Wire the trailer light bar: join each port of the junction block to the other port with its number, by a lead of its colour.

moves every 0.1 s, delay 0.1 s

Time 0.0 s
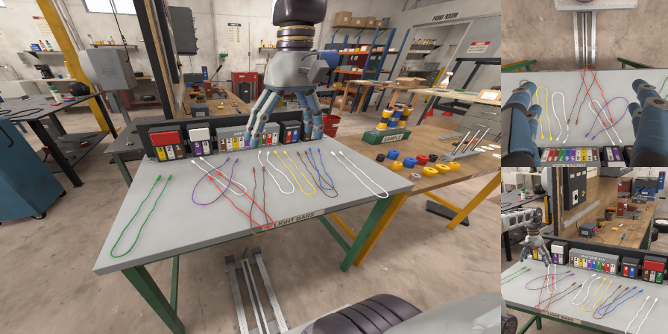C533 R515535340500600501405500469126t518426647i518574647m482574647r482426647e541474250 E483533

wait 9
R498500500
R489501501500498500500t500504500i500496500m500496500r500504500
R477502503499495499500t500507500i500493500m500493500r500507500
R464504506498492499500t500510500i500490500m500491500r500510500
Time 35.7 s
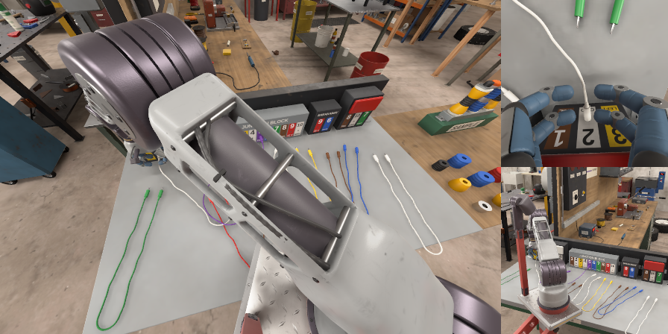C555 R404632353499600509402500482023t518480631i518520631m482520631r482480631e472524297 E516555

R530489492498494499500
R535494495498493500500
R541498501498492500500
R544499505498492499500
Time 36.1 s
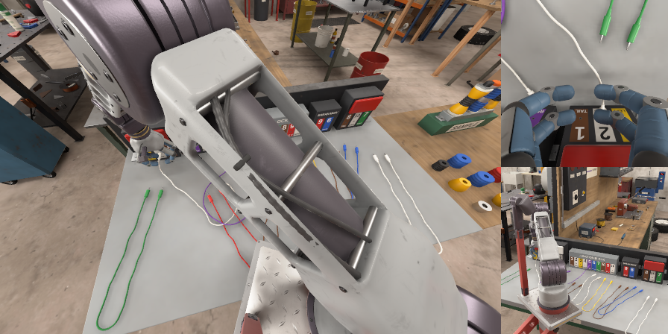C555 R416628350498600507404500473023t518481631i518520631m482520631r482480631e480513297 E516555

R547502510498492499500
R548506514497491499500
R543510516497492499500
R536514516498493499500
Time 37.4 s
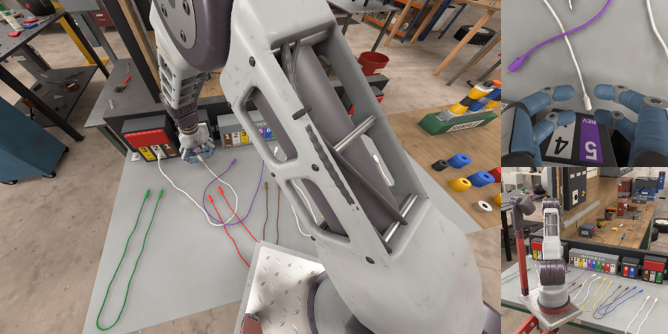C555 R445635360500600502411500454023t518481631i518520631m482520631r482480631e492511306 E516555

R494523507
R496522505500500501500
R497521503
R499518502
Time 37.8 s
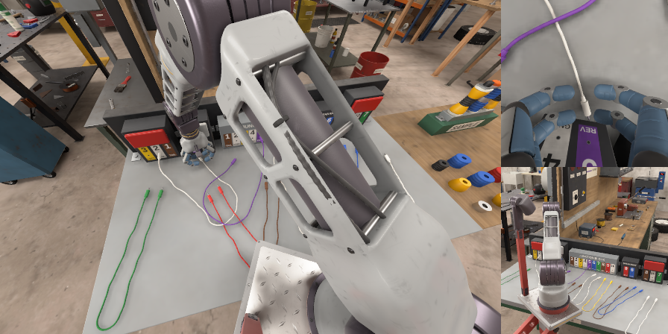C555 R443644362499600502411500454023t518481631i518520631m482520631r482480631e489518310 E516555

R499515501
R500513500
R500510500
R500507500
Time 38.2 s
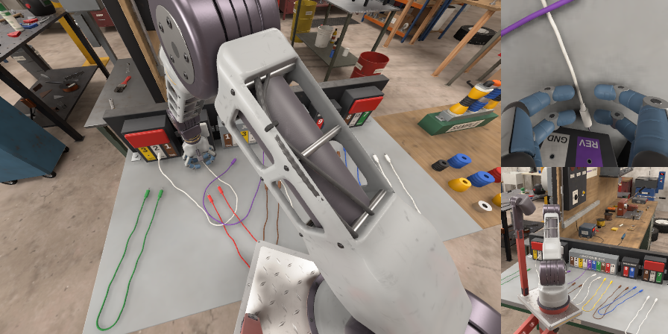C555 R443650363499600502411500454023t518481631i518520631m482520631r482480631e488521311 E516555

R500503500
hold
R500501500
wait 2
Rt500503500i500497500m500496500r500504500
Rt500504500i500495500m500495500r500505500
Rt500504500m500495500r500505500
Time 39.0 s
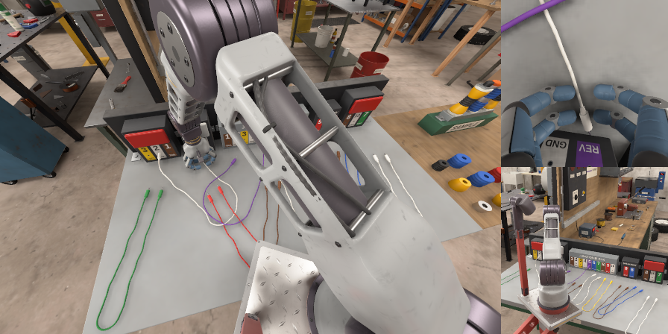C555 R443651363499600502411500454018t518483630i518517630m482517631r482483631e487522312 E516555

Rt500503500i500495500m500495500r500505500
Rt500503500i500495500m500495500r500505500
Ri500495500m500495500r500505500
Rt500503500i500495500m500500499r500501500
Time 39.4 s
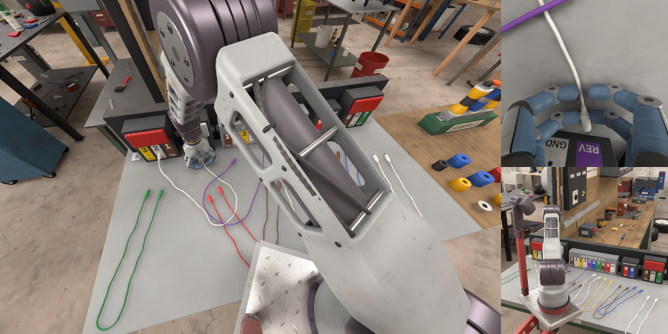C555 R443651363499600502411500454009t518487630i518512630m482513631r482487631e487522312 E516555

Rt500504500i500495500m500501499r500500499
Rt500504500i500495500
Rt500504500i500495500
Rt500504500i500495500
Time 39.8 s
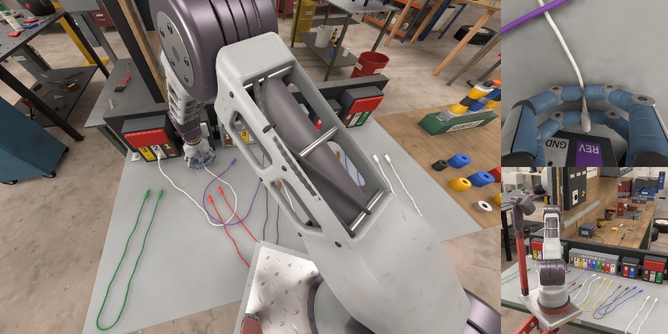C555 R443651363499600502411500454000t518490630i518507631m482514630r482487630e487522312 E516555

Rt500504500i500495500
Rt500500499i500499499
Rt500507495i500488492m500488494r500512494
Rt500514489i500478483m500478486r500522486
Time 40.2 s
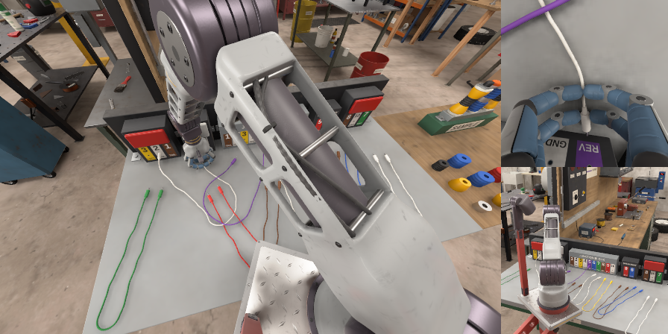C555 R443651363499600501411500454000t518491630i518506631m482513630r482488630e487522312 E516555

Rt500519486i500472477m500473480r500527480
R500499497
R502497493
R503492487
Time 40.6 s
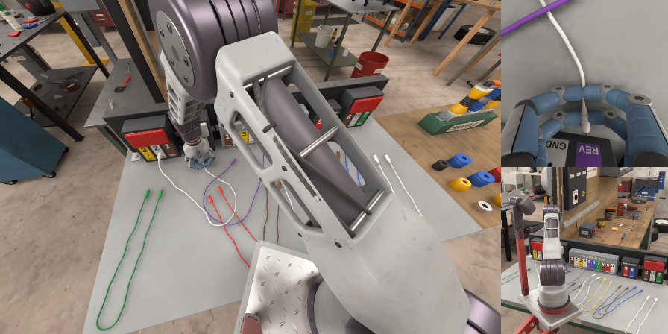C555 R443650361499600502411500454000t518493630i518505630m482511629r482490629e487521311 E516555

R505488483
R505482481501501500500
R507475482500503500500
R510467485500505500500
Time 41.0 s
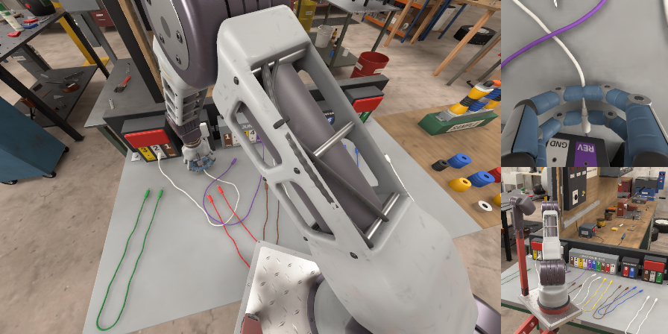C555 R445645355499600502411500455000t518493630i518505630m482511629r482490629e489515307 E516555

R515461492500506500500
R525463498500507499500
R538471503500507499500
R549482505499507500500
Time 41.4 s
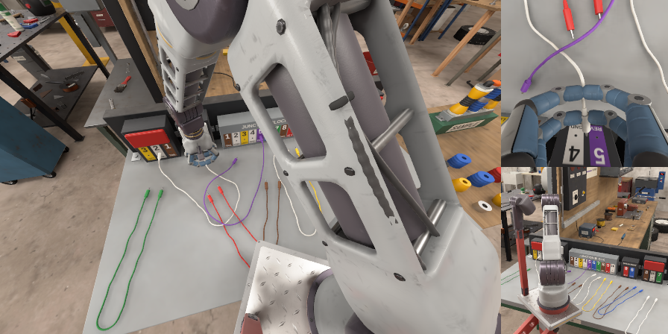C555 R456629353499600503407500464000t518493630i518505630m482511629r482490629e499500300 E516555

R554492505499507500500
R553503506500507500500
R550512507500507500500
R541519509500507500500
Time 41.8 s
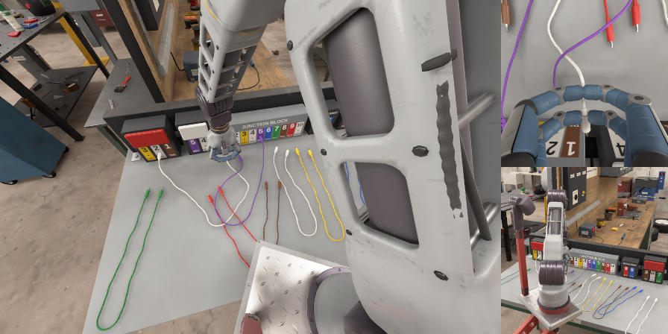C555 R474629355499600502404500472000t518493630i518505630m482511629r482490629e508496301 E516555

R529525509500506499500
R517526507500504499500
R509524505500502499500
R503516504
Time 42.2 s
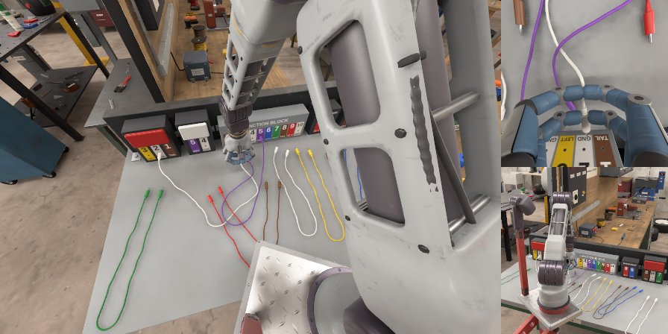C555 R486639358499600502402500480000t518493630i518504630m482511629r482490629e512500309 E516555

hold
R500501501
hold
hold
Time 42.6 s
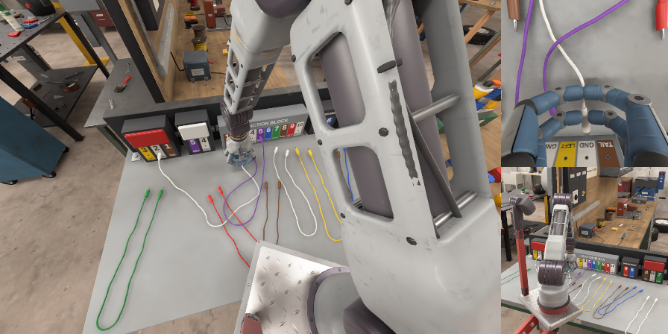C555 R486641359500600502402500480000t518493630i518505630m482511629r482490629e511502310 E516555

hold
hold
R498500509500501500500
R496501519500502500500
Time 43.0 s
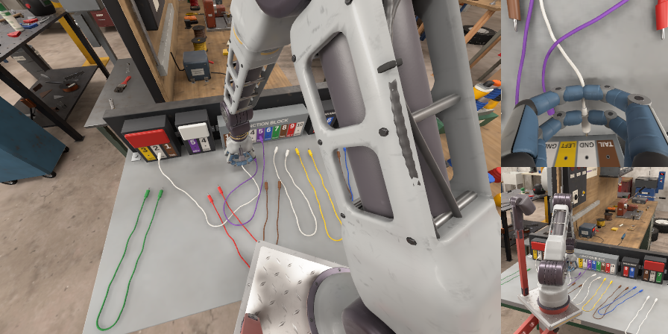C555 R485641360500600502402500480000t518493630i518505630m482511629r482490629e511502311 E516555

R495502525500503500500
R495501524
R496500520500502500500
R497500516
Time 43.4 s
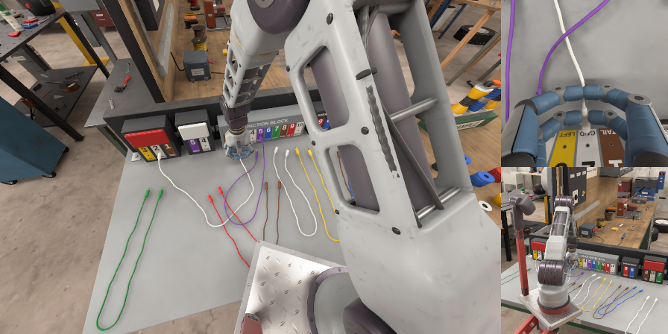C555 R483641369500600502401500483000t518493630i518505630m482511629r482490629e511507315 E516555

R498500510
R498500507
R499500505
R499500505
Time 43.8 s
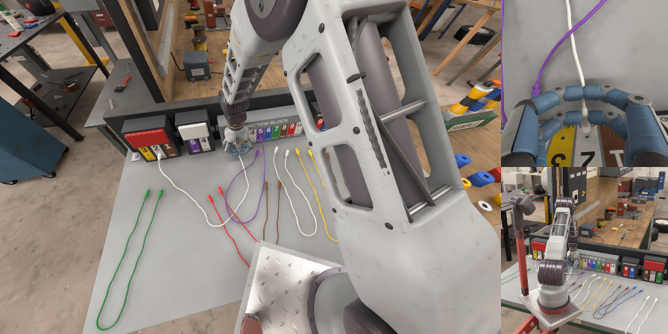C555 R483641373500600502401500484000t518493630i518505630m482511629r482490629e511508316 E516555

R499500505
R499500505
R499500504
hold
